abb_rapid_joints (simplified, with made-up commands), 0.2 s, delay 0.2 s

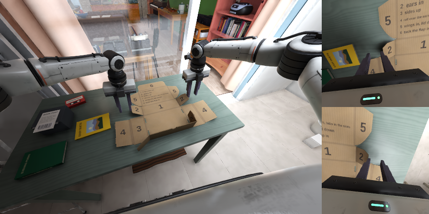R joints 99 33 -116 64 102 -77 22, 589 -304 861, 1 -8 -100, 10 -99 8, 38. L joints 95 13 -106 67 98 -82 59, 549 92 860, -1 8 -100, 11 -99 -8, 38. Torso joints 331. Base. Head -12 49. Camera 146 -16 1297, 65 -14 -75, -21 -98 0
T_ROB_R: MoveAbsJ [99.2,33.2,-116.0,63.8,102.0,-76.5,21.9], v10, fine, tool0;
T_ROB_R: g_MoveTo 38.5;
T_ROB_L: MoveAbsJ [94.9,12.9,-106.2,66.8,98.0,-82.1,58.7], v10, fine, tool0;
T_ROB_L: g_MoveTo 38.5;
Set_torso [330.9];
Set_base [0.0,0.0,0.0];
Set_head [-12.0,48.6];

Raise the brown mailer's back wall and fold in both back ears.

T_ROB_R: MoveAbsJ [99.5,35.4,-112.0,61.4,106.2,-79.3,16.7], v80, fine, tool0;
T_ROB_R: g_MoveTo 40.0;
T_ROB_L: MoveAbsJ [95.8,17.8,-102.5,70.9,99.6,-80.8,57.6], v100, fine, tool0;
T_ROB_L: g_MoveTo 40.0;
Set_base [0.0,-0.1,0.0];
Set_head [-12.1,48.6];
